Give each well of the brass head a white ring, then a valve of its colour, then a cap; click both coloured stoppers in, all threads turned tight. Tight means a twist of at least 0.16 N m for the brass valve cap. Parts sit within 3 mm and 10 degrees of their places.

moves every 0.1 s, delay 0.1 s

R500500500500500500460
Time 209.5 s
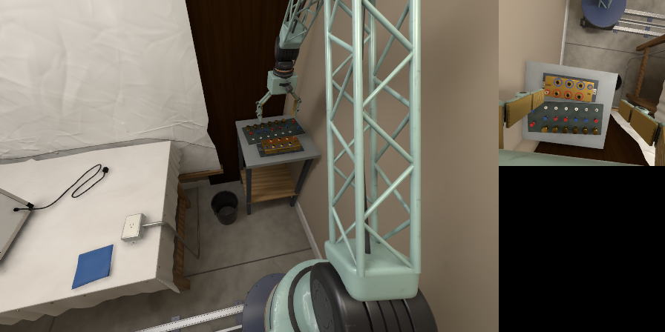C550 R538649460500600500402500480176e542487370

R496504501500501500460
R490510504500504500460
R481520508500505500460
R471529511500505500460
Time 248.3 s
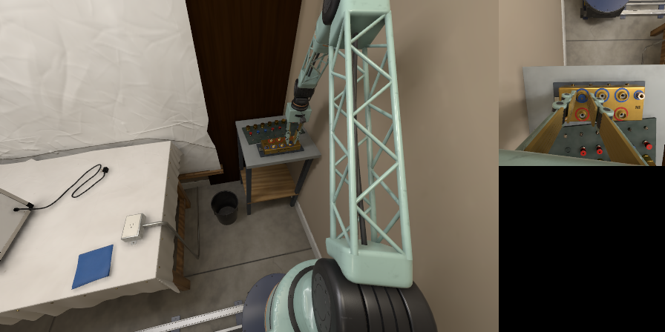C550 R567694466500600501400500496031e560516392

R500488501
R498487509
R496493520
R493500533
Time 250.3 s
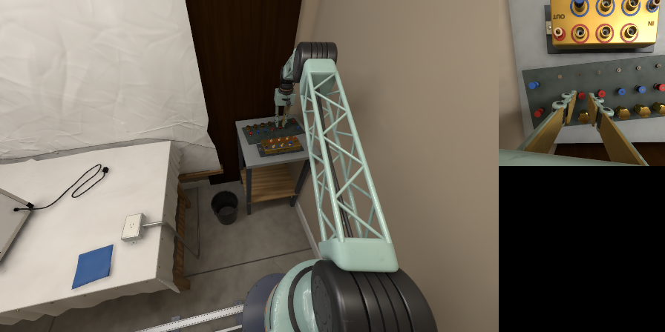C550 R556700517500600501400500496031e553561411

R501513500
R500514501
R500508500500500500483
R500503500
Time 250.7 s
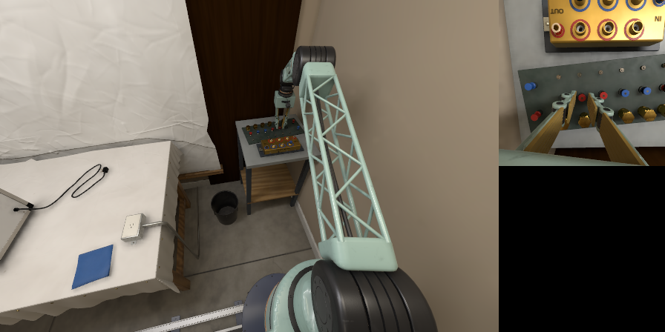C550 R556704517500600500400500496031e553565412

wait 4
R500500500500500500494
hold
hold
R500494500
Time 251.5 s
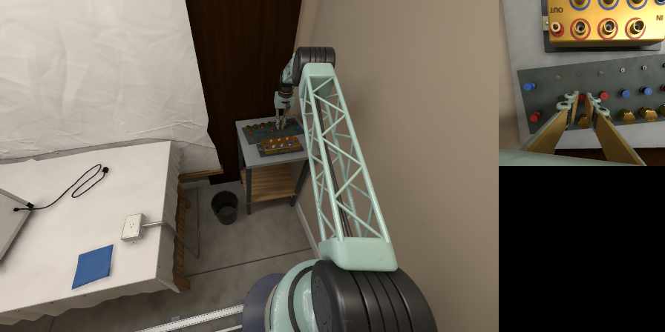C550 R556704517500600500400500496018e553565412

R500487499
R502483491
R504484480
R507484469
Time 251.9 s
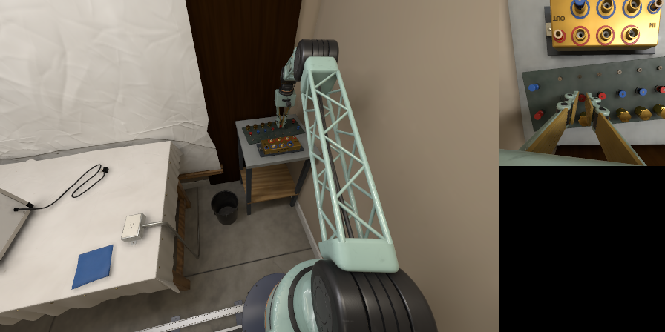C550 R557699513500600501400500496018e553555409

R509482460
R510484455
R509484454
R509486457
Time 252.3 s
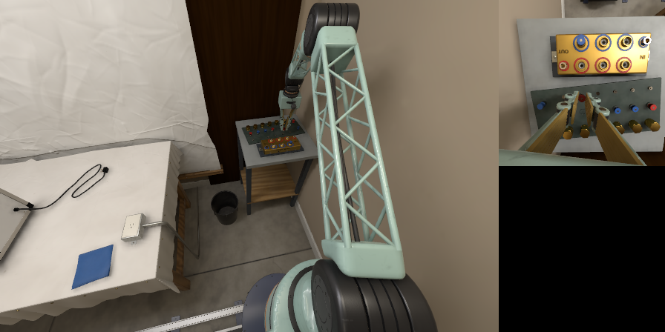C550 R561692495500600503400500496018e556532401

R508488460
R507493468
R505498476
R503504487
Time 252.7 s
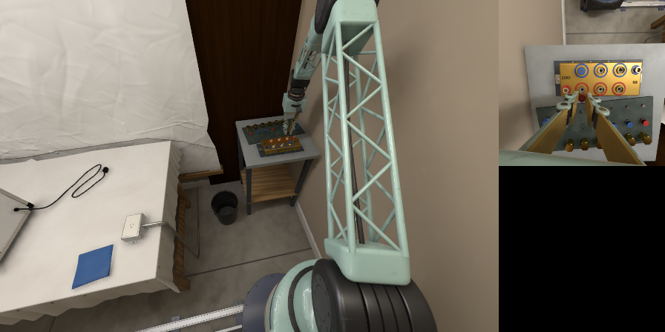C550 R564688480500600502400500496018e558520395

R501508496
hold
hold
R500499499
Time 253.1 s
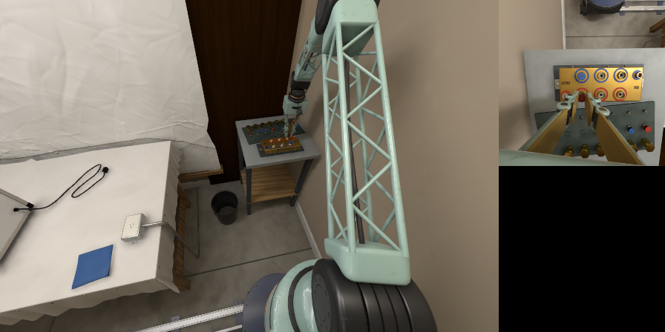C550 R564690479500600500400500496018e558522396

hold
hold
hold
R500504501
R500508501
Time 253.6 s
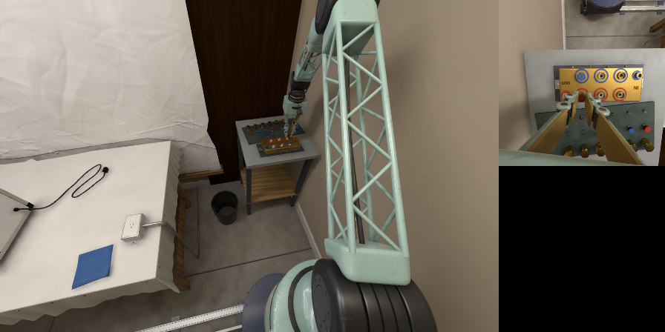C550 R564690479500600500400500496018e558522396

R500509500
R500506500
hold
R500501500
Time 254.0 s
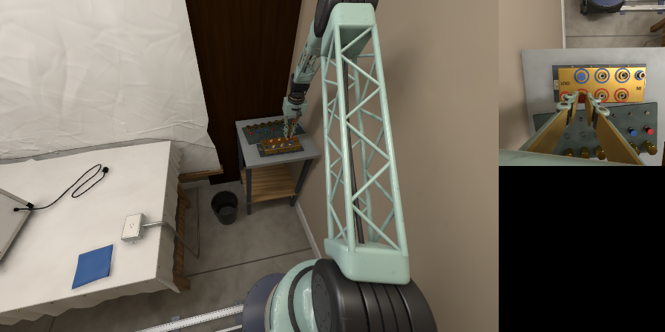C550 R564693479500600500400500496018e558524397

hold
hold
R500500500500500500513
hold
hold
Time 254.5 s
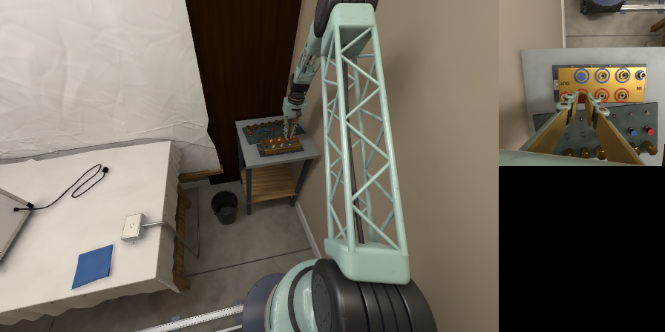C550 R564693479500600500400500496019e558524397

hold
hold
hold
R500494500
R499487501
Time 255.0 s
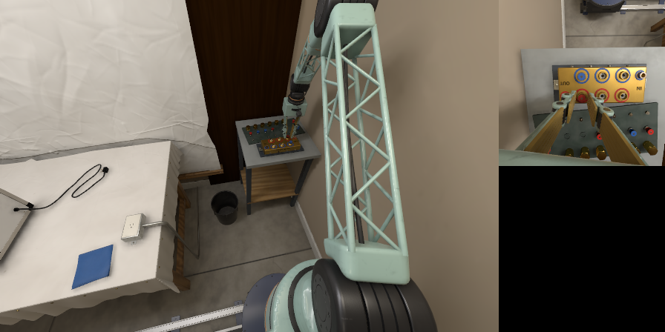C550 R564693479500600500400500496031e558524397

R494484509
R488488519
R481498529
R477505536
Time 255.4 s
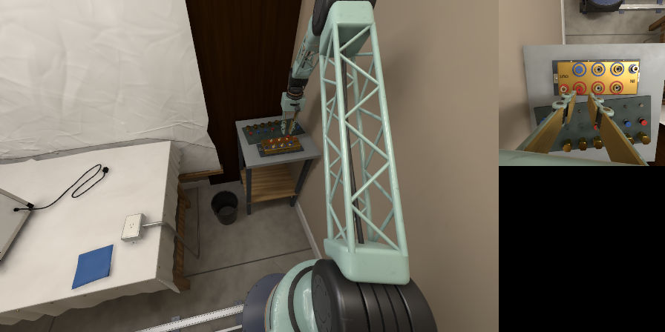C550 R559688487500600500400500496031e555525398

R474511540
R474513540
R475513539
R477514536
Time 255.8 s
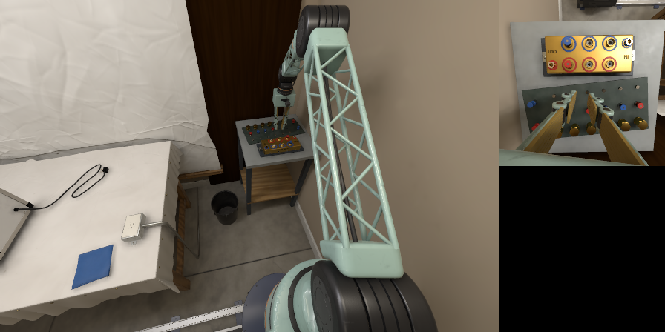C550 R549692503500600498400500496031e548543406

R482514529502500500500
R487514521
R492513512
R497511504
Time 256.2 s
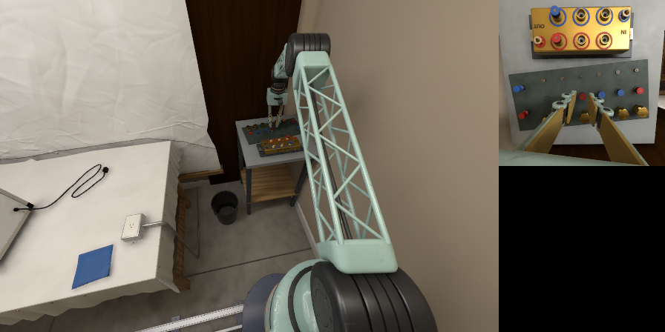C550 R543698512501600498400501496031e544557410

R500505501
hold
hold
hold
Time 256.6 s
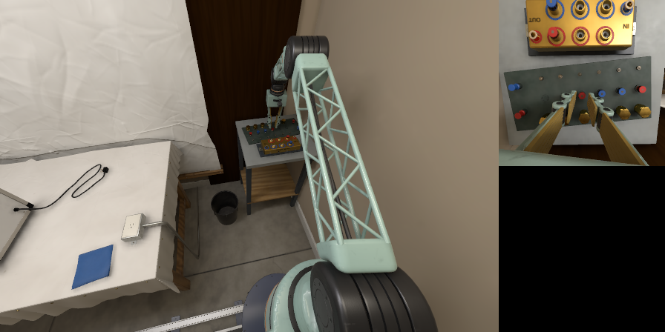C550 R543699513500600500400500496031e544557410

R500507500
R500513500
R500514500
R500508500500500500483
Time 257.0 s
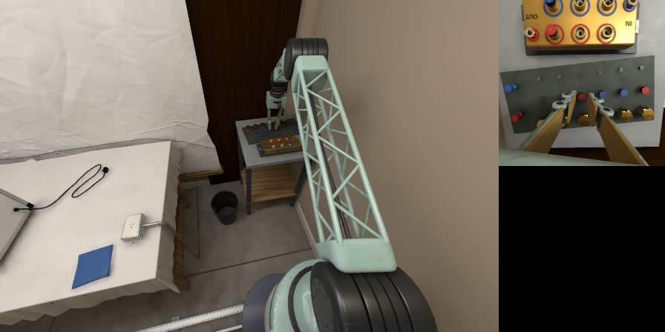C550 R543704513500600500400500496031e544559411

R500503500
hold
hold
hold
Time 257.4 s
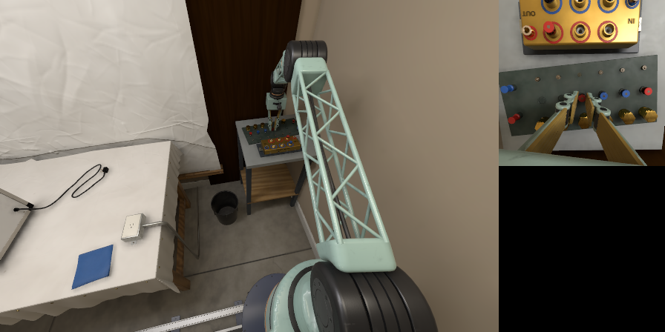C550 R543704513500600500400500496018e544560411

hold
hold
R500500500500500500494
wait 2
R500493500
R501485497
R503480485
R506481471
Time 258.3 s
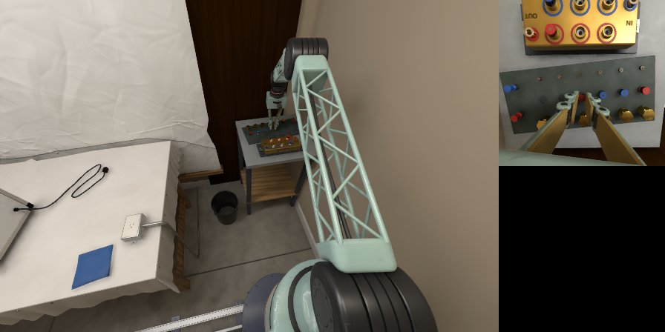C550 R543700512500600500400500496018e545553409

R509481459
R510480452
R510482450
R510484452
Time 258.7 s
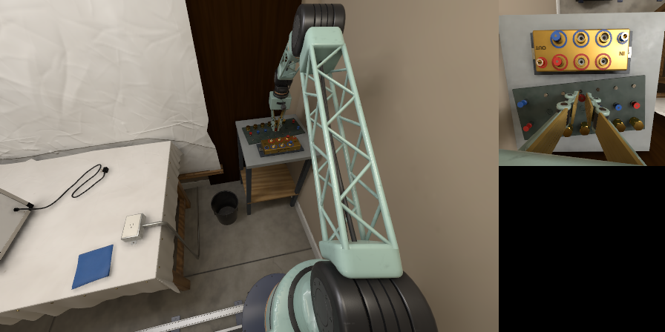C550 R547692494500600503400500496018e547529400

R509489459
R507494468
R504502482
R502507493
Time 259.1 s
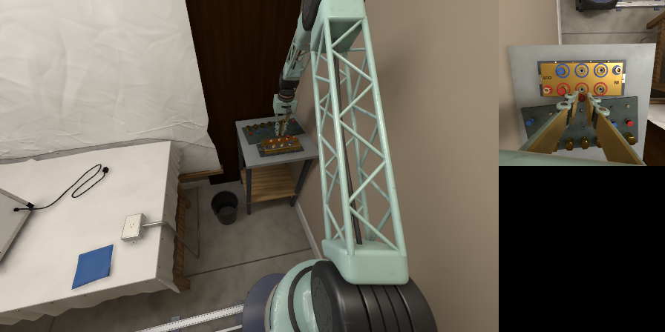C550 R550688477500600502400500496018e549518394

R500507499
hold
hold
hold
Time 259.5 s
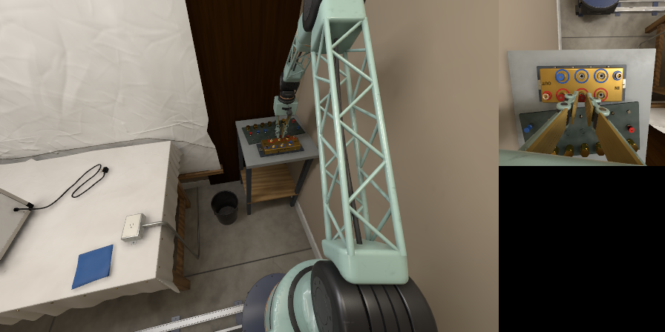C550 R550690476500600500400500496018e549520395

R500505501
R500508501
R500509500
R500505500
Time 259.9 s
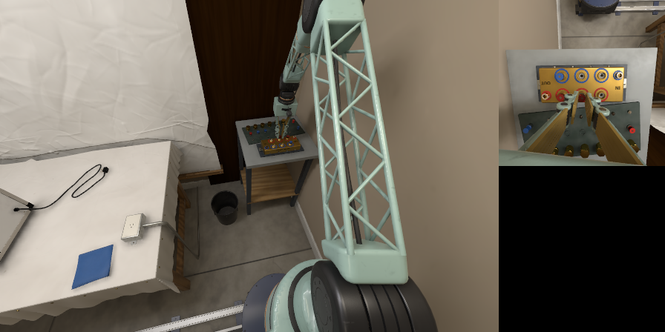C550 R550693476500600500400500496018e549522396

hold
R500501500
hold
hold
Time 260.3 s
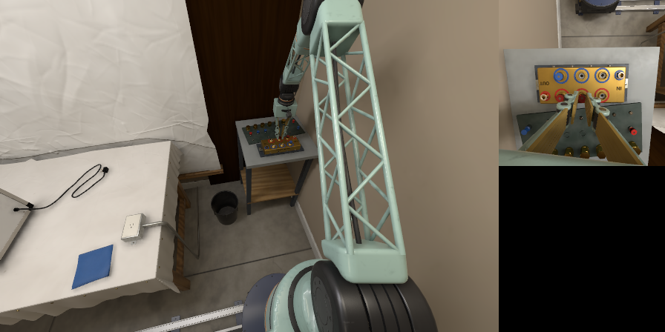C550 R550694477500600500400500496018e549522397

R501500500500500500513
hold
R500500500
hold
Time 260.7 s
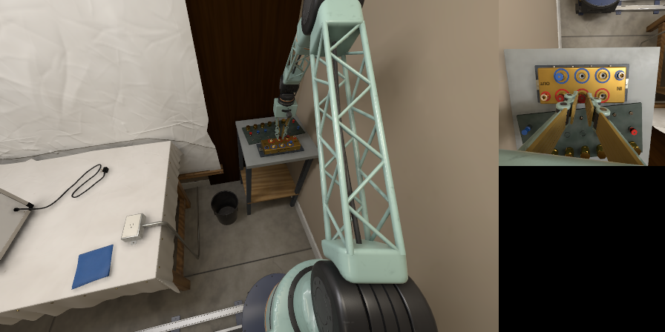C550 R550694477500600500400500496031e549522396

hold
hold
R500492500
R498484502
R491484513
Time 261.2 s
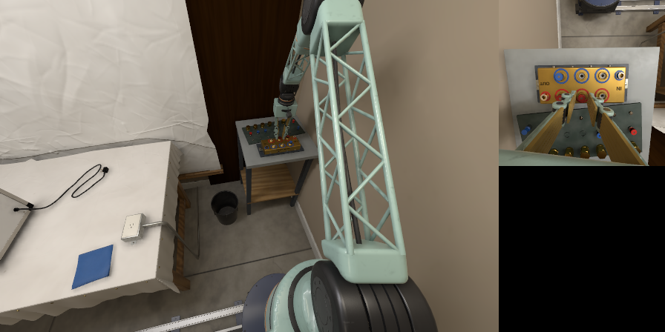C550 R550691477500600500400500496031e549520395

R483493527
R475505538
R471510543
R470515545
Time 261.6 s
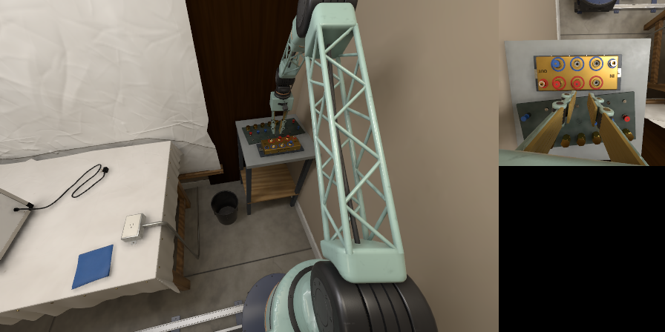C550 R542689489500600499400500496031e543531401

R471517544
R475516537
R481516529
R490515517
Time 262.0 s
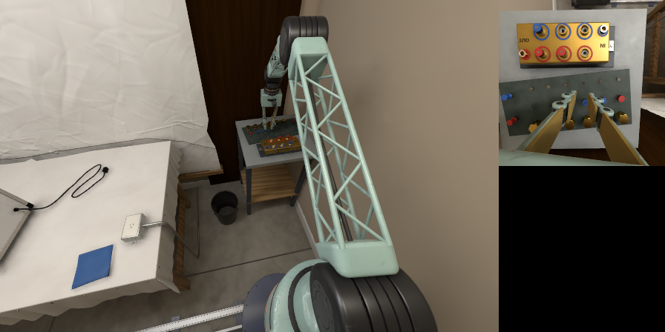C550 R531695506501600498400501496031e537550408

R496513507
R499507501
hold
hold
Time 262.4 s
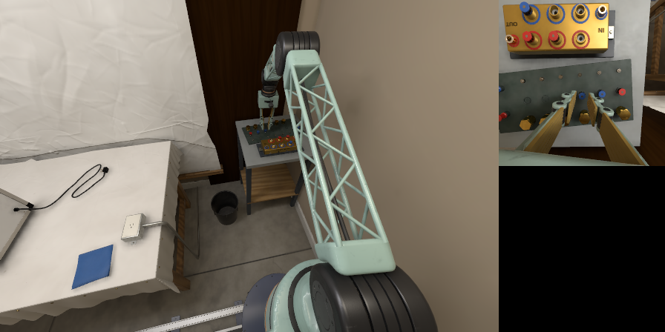C550 R529699509501600499400500496031e536553409

hold
R500508500
R499514500
R499514500
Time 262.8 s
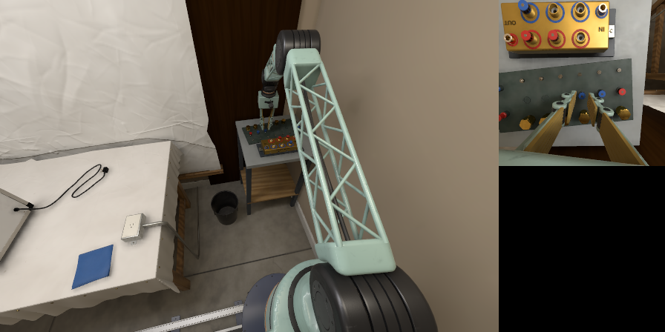C550 R529701509500600500400500496031e536555409

R500508500501500500483
hold
R500501500
hold
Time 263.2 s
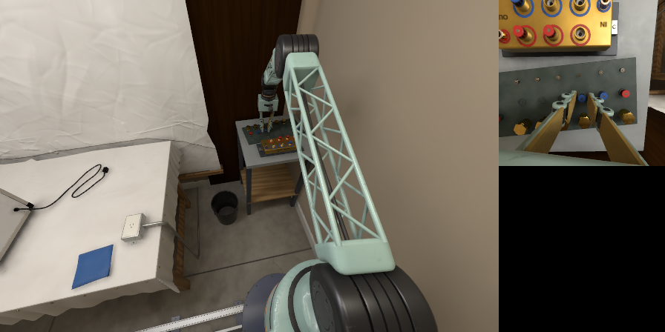C550 R529705509500600501400500496021e536555409

hold
hold
R500500500500500500494
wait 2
R500493500
R501484499
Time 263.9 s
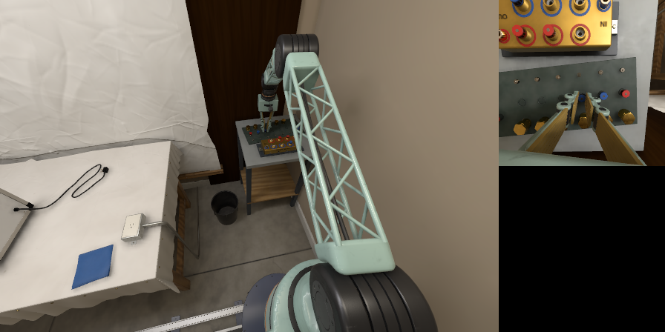C550 R529704509500600501400500496018e536555409

R505474490
R511471479
R517474468
R520480461
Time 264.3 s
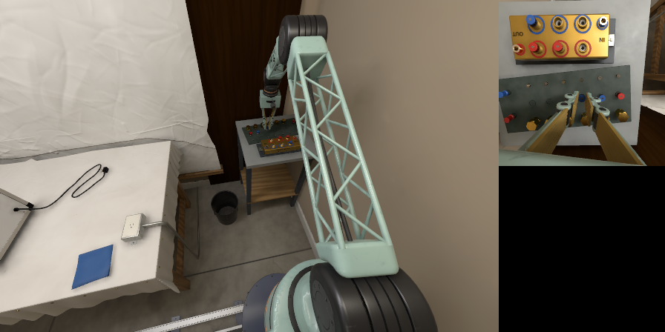C550 R533692501500600503400500496018e539538404

R522487458
R523489457
R523489457
R523490457
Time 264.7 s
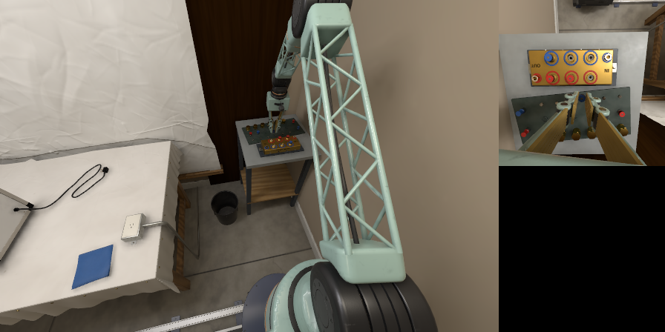C550 R543687482500600503400500496018e545520395

R523492458
R521496460497500500500
R517505467
R512513478
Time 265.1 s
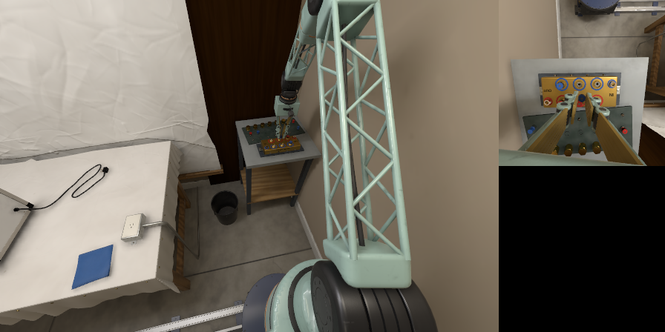C550 R551685466499600502400500496018e550510389

R506516490
R502512497
R500506500
hold
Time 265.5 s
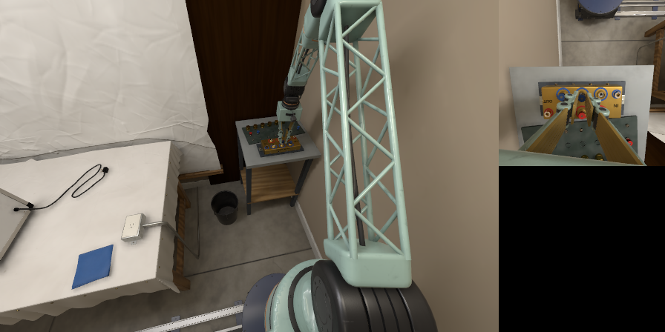C550 R553691463500600500400500496018e551512390

hold
hold
R500504500
R500508500
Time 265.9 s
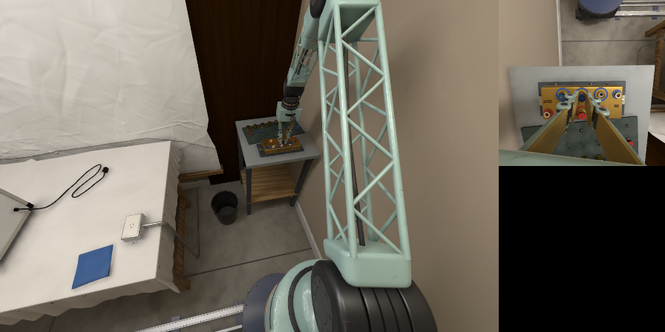C550 R553691463500600500400500496018e551513391

R500509500
R500506500
hold
hold
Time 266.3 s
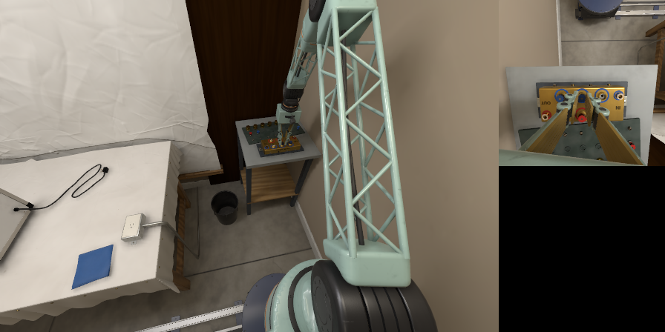C550 R553694463500600500400500496018e551514392

R500501500500500500513
hold
hold
R500500500
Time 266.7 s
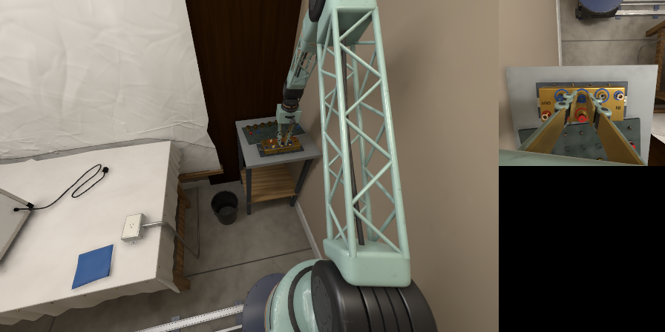C550 R553694463500600500400500496031e551515392

hold
hold
hold
R500493500
R499487501
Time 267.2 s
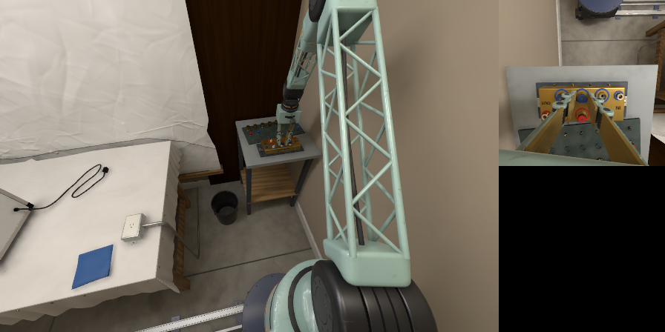C550 R553693463500600500400500496031e551514391

R492486509
R484491518
R474498528
R468501536
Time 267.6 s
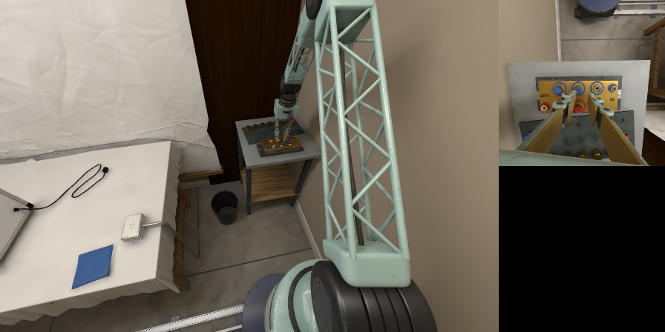C550 R546688470500600500400500496031e547515392

R465503540
R465504539
R465503539
R465504540
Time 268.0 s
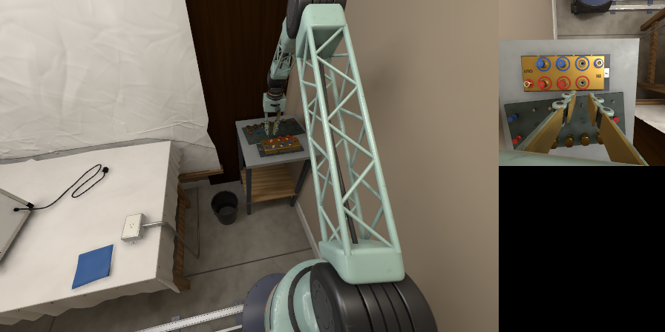C550 R531689487501600499400500496031e537528399

R465506539
R467509537
R474516530
R483522520
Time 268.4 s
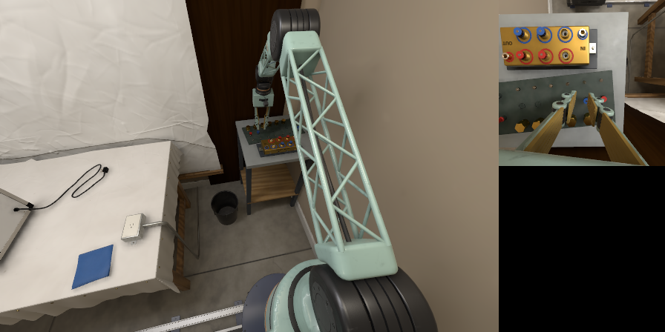C550 R518693502501600498400501496031e529544405

R492520510
R498514504
hold
R501502500
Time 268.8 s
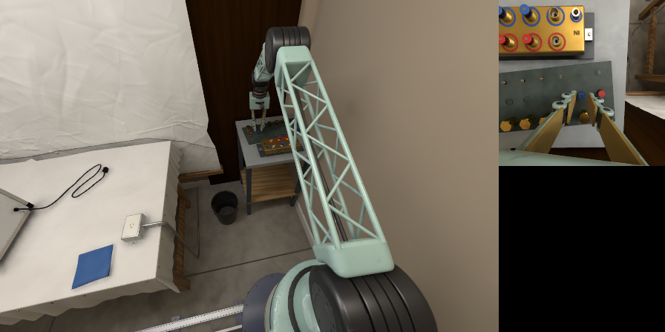C550 R516699505500600500400500496031e528550407

hold
R500500500
R500501500
R500507500
